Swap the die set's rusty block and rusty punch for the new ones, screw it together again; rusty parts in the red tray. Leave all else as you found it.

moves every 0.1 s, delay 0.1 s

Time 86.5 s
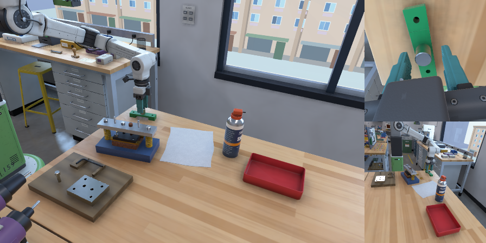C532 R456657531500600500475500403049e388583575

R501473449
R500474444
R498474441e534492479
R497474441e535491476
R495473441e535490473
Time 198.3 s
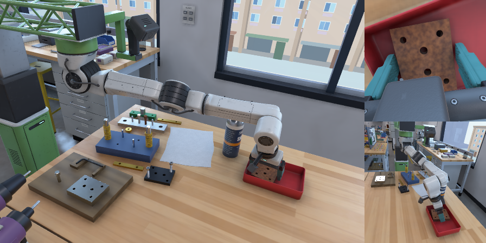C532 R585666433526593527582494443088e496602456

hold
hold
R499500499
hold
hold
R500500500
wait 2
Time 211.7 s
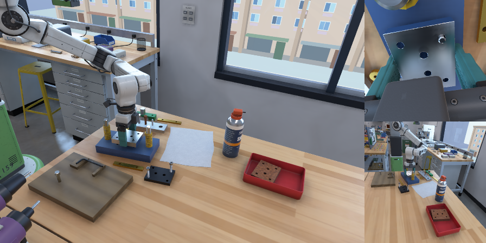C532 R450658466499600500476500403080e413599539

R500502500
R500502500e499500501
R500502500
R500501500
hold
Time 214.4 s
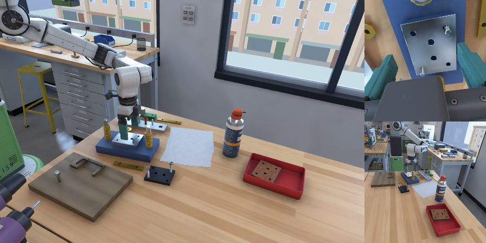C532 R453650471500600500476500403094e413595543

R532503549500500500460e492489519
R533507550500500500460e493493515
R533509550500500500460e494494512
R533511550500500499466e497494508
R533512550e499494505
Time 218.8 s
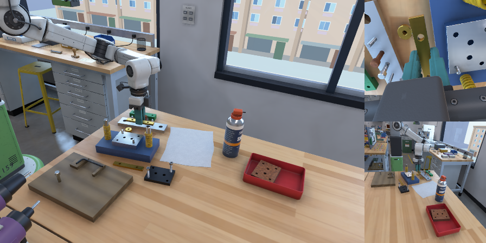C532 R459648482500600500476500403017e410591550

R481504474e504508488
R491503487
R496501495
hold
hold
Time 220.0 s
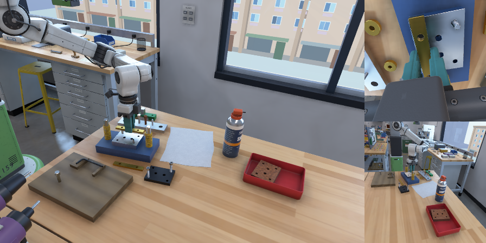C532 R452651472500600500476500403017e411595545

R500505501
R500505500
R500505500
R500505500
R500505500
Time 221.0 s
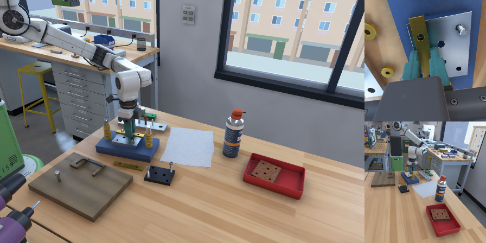C532 R452656473500600500476500403017e410598544

hold
R500500500500500500514
hold
hold
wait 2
R499500500
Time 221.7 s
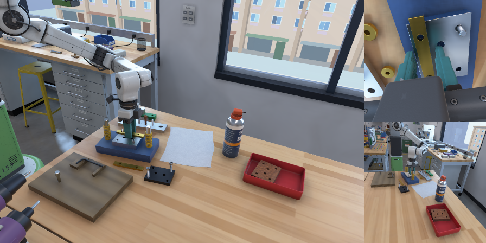C532 R452656473500600500476500403031e410598544

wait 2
R500489499
R500479496
R502476483
R503481468e522490477
R506488453e527491464
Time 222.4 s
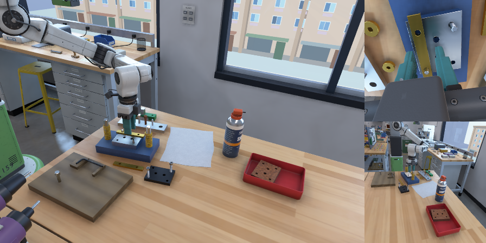C532 R452650470500600500477500403031e413596542

R506496445e527495454
R506514446
R505531454
R503532467
R502523479
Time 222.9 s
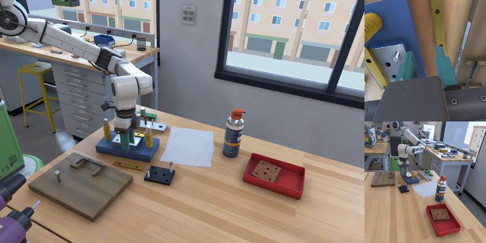C532 R455653444500600500476500403031e423595521

R502512490
hold
hold
hold
R499511500
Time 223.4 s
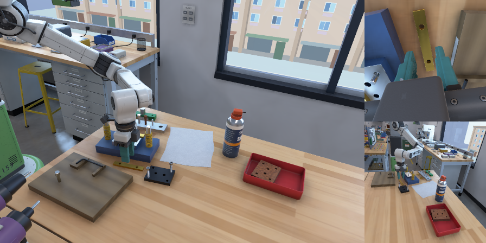C532 R455659438500600500476500403031e423598515

R499522499
R499526499e496508496
R500522499
R500513500
hold
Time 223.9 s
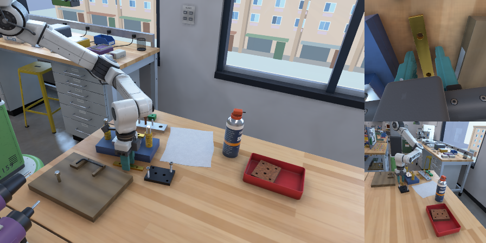C532 R455669438500600500476500403031e422601513

hold
R500499500500500500478
hold
hold
hold
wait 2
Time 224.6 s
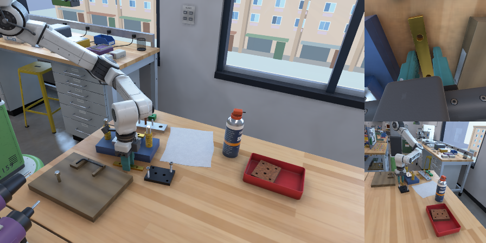C532 R455670438500600500476500403021e421601513

hold
hold
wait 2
R499489502
R498476505
R496464515
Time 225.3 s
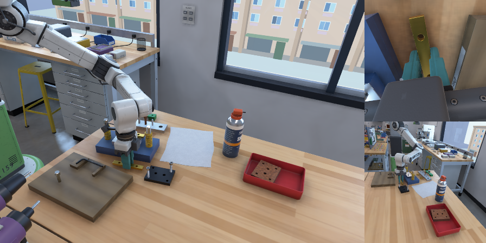C532 R455667439500600500476500403017e421601514

R493458525
R489460536e495486538
R487467542e491487542
R488483538
R491497529
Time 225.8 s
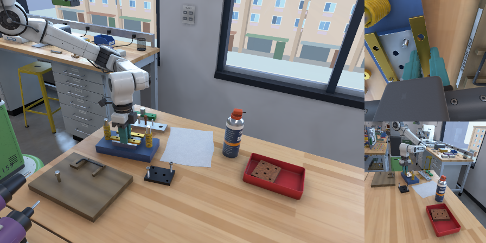C532 R450649455501600500476500403017e420595529

R494503516
hold
hold
hold
R501500500
R501501500
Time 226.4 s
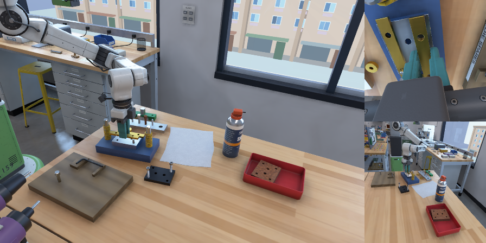C532 R449649460500600500476500403017e416596536

R501503500
R500504501
R500505501
R500505500
R500506499
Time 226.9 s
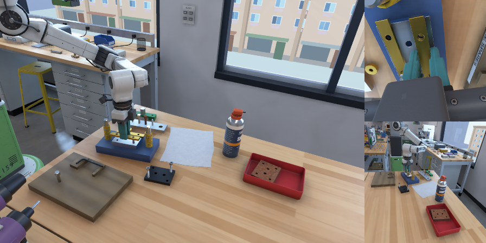C532 R449651461500600500476500403017e416596536

R500506500
R500505500
R500505500
R500506500
R500505500
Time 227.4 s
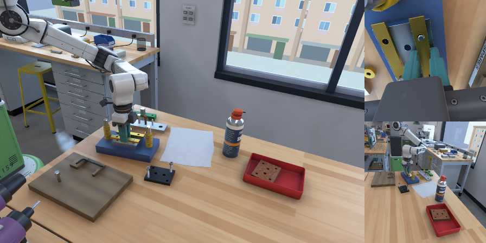C532 R449654460500600500476500403017e415598536

R500503500
hold
hold
R500501500500500500514
hold
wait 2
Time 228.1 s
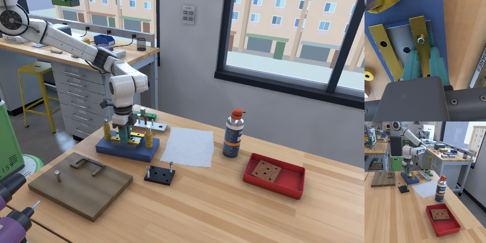C532 R449656460500600500476500403017e415599536

hold
hold
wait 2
R500488500
R502477498500500500540
R508468492500500500540e514483494
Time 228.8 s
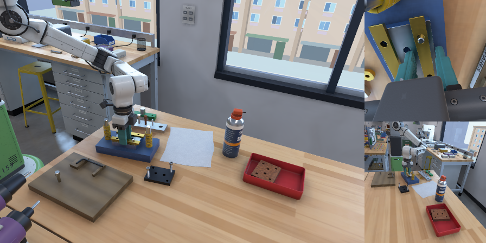C532 R449655460500600500476500403031e415598536

R516466485500500500540e520478487
R525462478500500500540
R532462471500500500540
R538476465500501500540
R541497463500501500532
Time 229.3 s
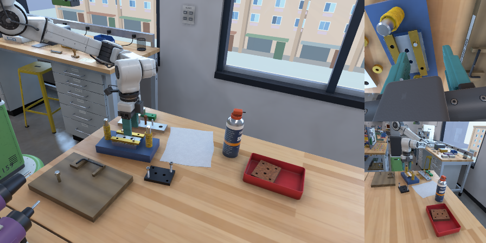C532 R459637451500600500476500403056e426587526

R540521464e514493453
R538537467
R536544469
R533544471
R523538480
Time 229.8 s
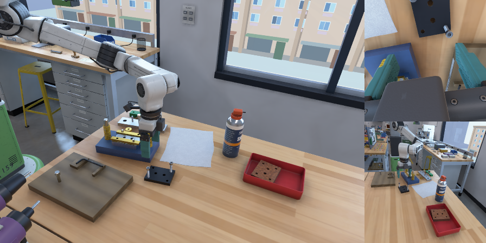C532 R479647433499600500476500403088e432584500

R513530489
R506518496
hold
hold
R500500501
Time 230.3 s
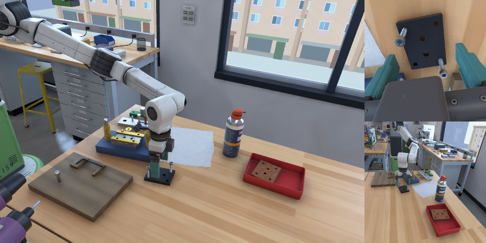C532 R486659426499600500476500403088e430585486

hold
hold
R500511500
R500522501
R500526501
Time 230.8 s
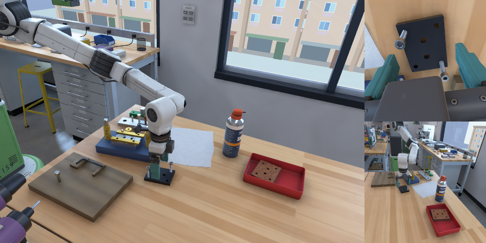C532 R486662427500600500475500403088e430586486

R500522501
R500513500
R500504500
hold
R500500500500500499475
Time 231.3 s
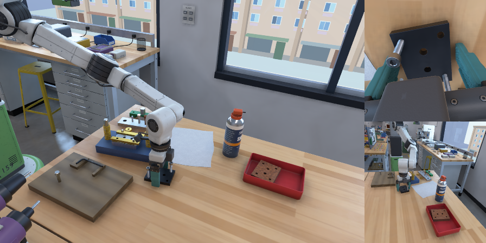C532 R486670427500600500476500403088e428589482

R499500500
hold
hold
hold
hold
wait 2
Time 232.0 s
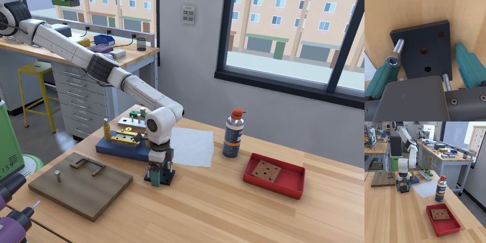C532 R486670427501600500476500403088e428589483

hold
hold
hold
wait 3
R500489500
R500478500
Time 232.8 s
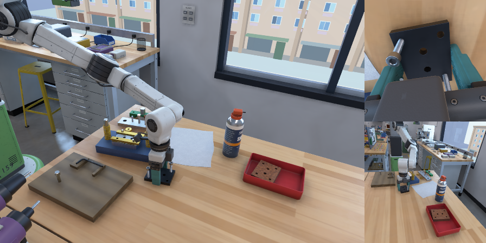C532 R486670427501600500476500403072e428589483

R501468500e507486512
R499465502
R494464507
R488464513
R479461522
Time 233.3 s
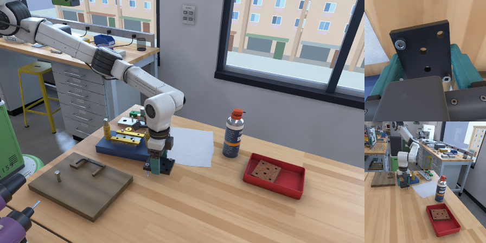C532 R485656428501600500476500403072e431585490

R472458530e499496552
R468457535e497494553
R468457535e494493549
R468456534500499501500e492492545
R468459535e492486544
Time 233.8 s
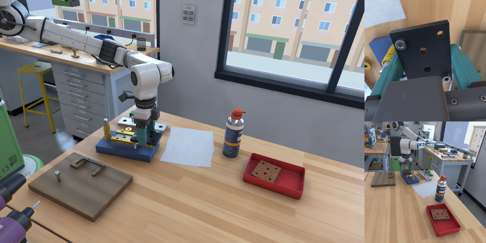C532 R471636443501600500476500403072e431583515

R467479536e488488546
R467502536e482501542
R470526531e477517534
R476539524e476525526
R483537517e480522517
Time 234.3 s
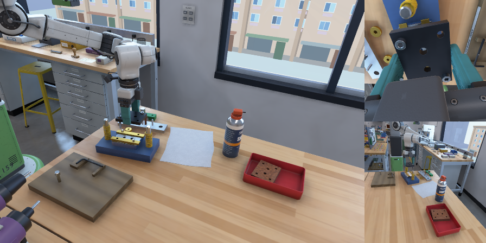C532 R455631461501600500476500403072e423582537

R489524511e486514511
R494510506e493506506
R498502502e498501502
Re500499501
hold
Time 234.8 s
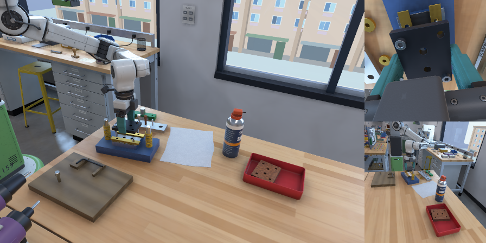C532 R450643467500600500476500403072e417589542

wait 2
R499499500
R500500500
R500502500
R500503500
R499504500
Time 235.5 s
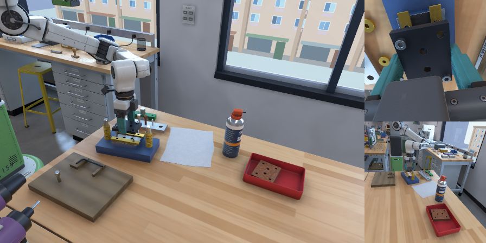C532 R450644467500600500476500403072e417590542

R500504500
R500503500
R500503500
R499503500
R500504500
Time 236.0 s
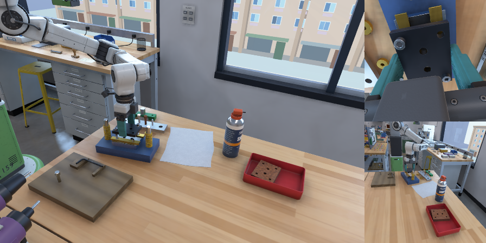C532 R450648467500600500476500403072e416591542

R500504500
R500504500
R499503500
R499503500
R500503500
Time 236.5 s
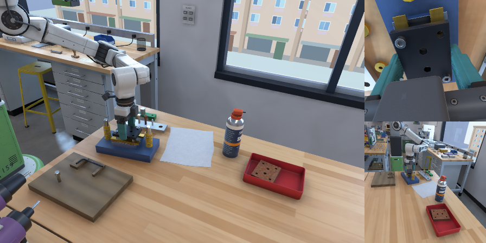C532 R450650467500600500476500403072e415593541

R500504500
R500504500
R499503500
R500498500
hold
